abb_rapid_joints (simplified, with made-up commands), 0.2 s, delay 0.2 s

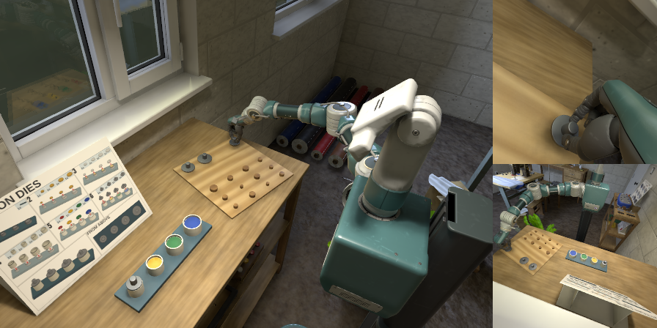R joints 75 66 -87 65 -108 43 -151, 628 -521 37, 0 0 -100, 93 -36 0, 6, tips 15 32 125, 15 62 126, 7 43 74, -10 40 66, -22 39 60. Torso joints 645. Base. Camera 118 525 889, 30 -70 -65, -90 -44 6
MoveAbsJ [75.0,66.0,-87.4,64.9,-108.4,43.4,-151.3], v10, fine, tool0;
g_MoveTo 6.0;
Set_thumb [14.8,31.6,125.0];
Set_index [15.2,61.8,125.9];
Set_middle [6.5,43.4,73.8];
Set_ring [-10.3,40.3,65.8];
Set_little [-21.7,39.1,60.0];
Set_torso [644.6];
Set_base [0.0,0.0,0.0];

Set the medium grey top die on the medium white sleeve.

g_MoveTo 0.0;
Set_thumb [15.8,47.1,119.4];
Set_index [17.5,46.6,120.5];
Set_middle [6.5,43.4,70.7];
Set_ring [-10.3,40.3,62.8];
Set_little [-20.7,39.1,57.0];
